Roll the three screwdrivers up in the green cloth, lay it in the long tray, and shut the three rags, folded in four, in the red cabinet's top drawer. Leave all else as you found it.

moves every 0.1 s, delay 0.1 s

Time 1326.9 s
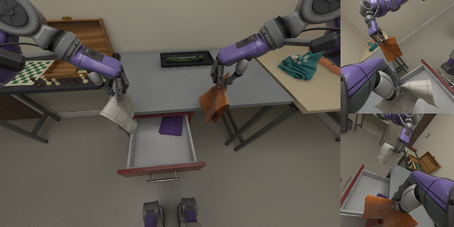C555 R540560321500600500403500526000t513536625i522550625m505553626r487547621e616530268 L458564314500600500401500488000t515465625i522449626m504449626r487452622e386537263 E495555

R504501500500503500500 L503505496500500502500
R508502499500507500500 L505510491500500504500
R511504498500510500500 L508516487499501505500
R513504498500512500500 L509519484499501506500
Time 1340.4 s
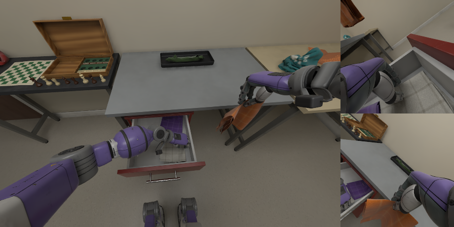C555 R561571313497600508467491594000t511536625i522549625m505553626r487547621e626523234 L516662306514599501401514492021t515471624i521435625m504435625r487435622e432587267 E495555

L495474499500499502500m500501500
L490468498499497504500
L483461498499497504500
L477456497499497504500m500501500
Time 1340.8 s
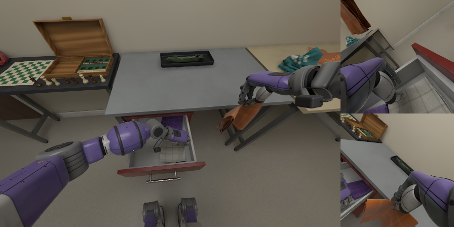C555 R561571313497600508467491594000t511536625i522549625m505553626r487547621e626523234 L514651305511599501401511490021t515471624i521435625m504435625r487435622e425583268 E495555

L472455495499497505500
L468455495499497505500
L467461495499497505500
L467468496499497505500e472476496
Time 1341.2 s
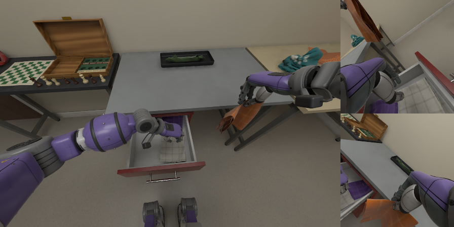C555 R561571313497600508467491594000t511536625i522549625m505553626r487547621e626523234 L502632304504600501401504486020t515471624i521435625m504436625r487435622e411574268 E495555

L466473496499497503500
L466477495499497501500
L464479495499496500500
L462480496499496500500
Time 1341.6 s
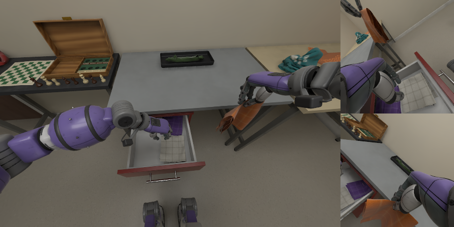C555 R561571313497600508467491594000t511536625i522549625m505553626r487547621e626523234 L488620302500600501402500481020t515471624i521435625m504436625r487435622e399565264 E495555

L461481496499496500500
L460482495499496500500
L458483495500496500500
L456484495500496500500
